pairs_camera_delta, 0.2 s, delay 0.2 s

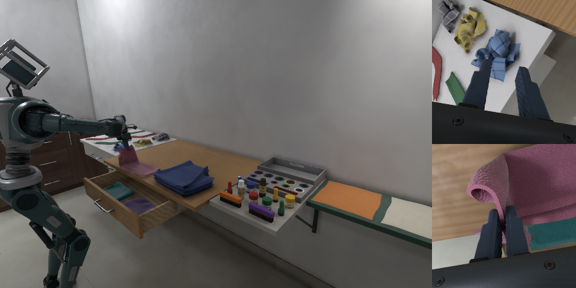R -609 32 1547, 7 91 40, 75 22 -63, 7. L -914 -80 1707, 67 42 61, -18 89 -41, 29. Base. Camera 1403, -1 -96 -29

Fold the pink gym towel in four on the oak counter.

R: position x=+30 y=-8 z=-28 rotation rx=+2.2 ry=-0.7 rz=+2.0 grip=-1 | base forward=+0 left=+0 turn_left=+0.0
